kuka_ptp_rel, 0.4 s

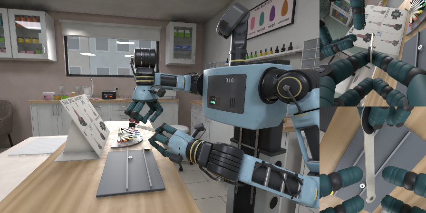R joints 94 21 -79 95 95 -102 55, 442 -30 197, 0 0 -100, 94 34 -1, 18, tips 19 -17 109, 19 17 109, -19 17 109, -19 -17 109. L joints -4 25 -9 122 98 -52 -30, 431 42 169, 34 -94 0, -51 -18 -84, 0, tips 19 5 130, 19 -11 131, -19 -5 131, -19 6 130. Torso joints 695. Base. Camera 640 509 336, -42 -90 -13, -91 42 1

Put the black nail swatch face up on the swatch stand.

R: GRIP(18.1)
L: PTP_REL {A1 0.68, A2 -0.65, A3 0.70, A4 0.32, A5 -0.79, A6 -1.05, A7 -18.66}
